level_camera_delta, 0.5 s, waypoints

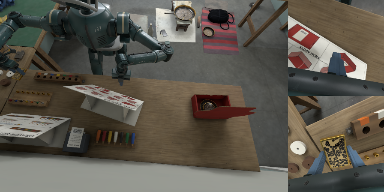R -885 817 505, -2 100 -9, 97 0 -23, 57. L -137 779 404, -14 98 -14, 99 14 -2, 0. Base. Camera 906, 2 93 37, 100 -2 0

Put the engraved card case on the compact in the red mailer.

R588466490500500500490 L497500500500500500500 B500500500
